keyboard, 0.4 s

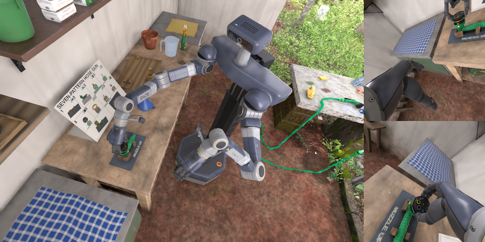R -219 849 436, 0 100 0, -31 0 -95, 45, tips 15 13 124, 24 73 125, 6 73 125, -10 43 56, -22 42 51. L 112 809 323, 0 100 0, 86 0 50, 96, tips 15 12 123, 21 -106 124, 4 -106 125, -13 -107 122, -28 -104 102. Base. Camera 982, 9 80 59, 99 -11 0

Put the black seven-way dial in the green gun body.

R> f13 x15
